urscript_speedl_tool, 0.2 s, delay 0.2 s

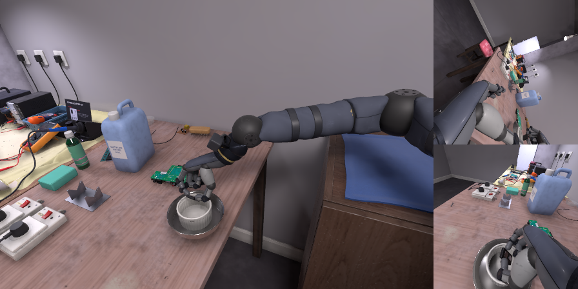R -90 407 411, -25 89 -38, -84 0 55, 8, tips 17 30 107, 18 63 108, 6 43 67, -10 42 60, -21 40 55. L -175 358 68, 13 -17 98, 93 -31 -18, 96, tips 15 12 123, 21 -106 124, 4 -106 125, -13 -107 122, -28 -104 102. Camera 492, -4 52 85, 100 7 0

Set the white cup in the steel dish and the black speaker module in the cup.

speedl(in_tool([-0.021, 0.002, 0.041, 0.00, 0.00, 0.00]), a=5) # right
rq_move(244) # right
set_thumb([0.000, 0.000, 0.000]) # right
set_index([0.000, 0.000, 0.000]) # right
set_middle([0.000, 0.000, 0.000]) # right
set_ring([0.000, 0.000, 0.000]) # right
set_little([0.000, 0.000, 0.000]) # right
speedl(in_tool([0.000, 0.000, 0.000, 0.00, 0.00, 0.00]), a=5) # left
rq_move(0) # left
set_thumb([0.000, 0.000, 0.000]) # left
set_index([0.000, 0.000, 0.000]) # left
set_middle([0.000, 0.000, 0.000]) # left
set_ring([0.000, 0.000, 0.000]) # left
set_little([0.000, 0.000, 0.000]) # left
